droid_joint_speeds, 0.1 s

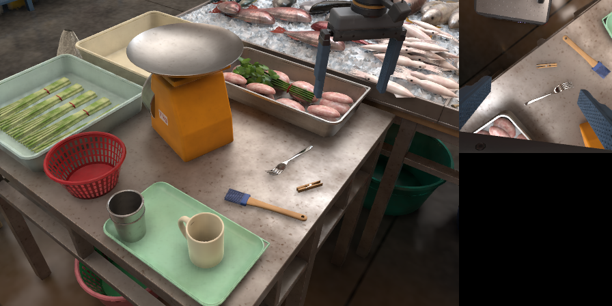R joints -26 1 112 0 67 26, 459 202 308, 0 0 -100, 0 100 0, 128. Torso joints 600. Camera -222 556 752, 75 -11 -65, -14 -99 0

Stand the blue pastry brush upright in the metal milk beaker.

[0.00, 0.00, 0.00, 0.00, 0.00, 0.00, 0.00, 0.000]
